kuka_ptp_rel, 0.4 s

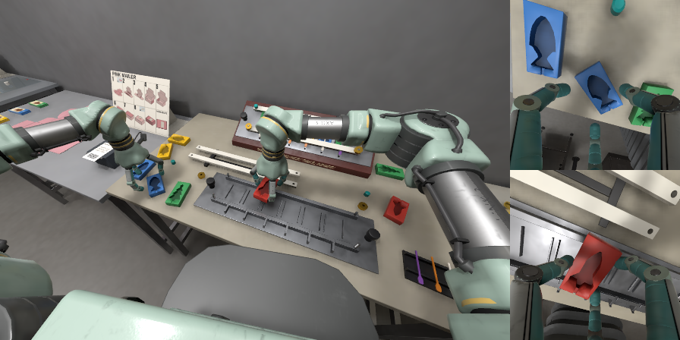R joints 94 10 -97 96 -119 101 -16, 459 22 77, 0 -1 -100, -34 -94 1, 66, tips 0 -43 147, 34 20 146, -34 20 146. L joints 99 72 -107 96 -118 98 -59, 447 476 60, 0 0 -100, 61 -79 0, 82, tips 0 49 146, 42 -25 146, -42 -24 146. Torso joints 353. Base. Camera 105 16 537, 68 11 -73, 16 -99 0

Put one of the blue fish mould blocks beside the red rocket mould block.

R: PTP_REL {A1 -2.44, A2 -3.04, A3 0.11, A4 -1.75, A5 -2.00, A6 -0.31, A7 -2.34}
R: GRIP(50.7)
L: PTP_REL {A1 -0.32, A2 -0.09, A3 -0.01, A4 0.12, A5 -0.03, A6 -0.39, A7 0.40}
L: GRIP(81.9)
SET_torso({t1 2.8})
